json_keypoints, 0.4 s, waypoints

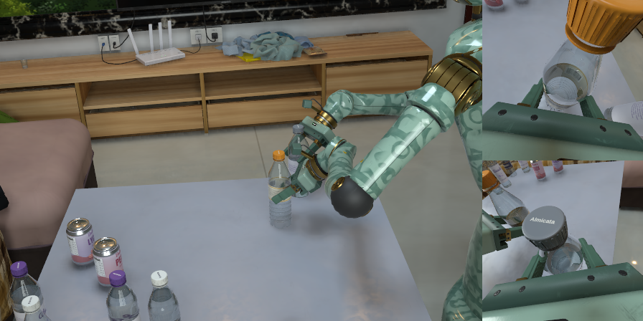R 669 158 144, 27 76 -59, 94 -33 0, 62. L 611 308 111, 70 34 -63, 42 -91 -2, 61. Camera -310 1484 991, 59 -66 -46, -76 -65 -5
{"right": {"points": [637.0, 66.6, 214.4, 631.0, 171.7, 143.7, 707.9, 144.3, 143.7]}, "left": {"points": [527.5, 267.6, 186.8, 628.3, 271.3, 110.2, 594.1, 344.5, 111.4]}}

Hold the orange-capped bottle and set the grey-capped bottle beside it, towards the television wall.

{"right": {"points": [636.7, 66.3, 214.7, 633.2, 170.4, 143.9, 705.0, 144.9, 143.9]}, "left": {"points": [528.0, 267.9, 187.1, 628.0, 272.9, 110.5, 595.3, 343.2, 111.5]}}
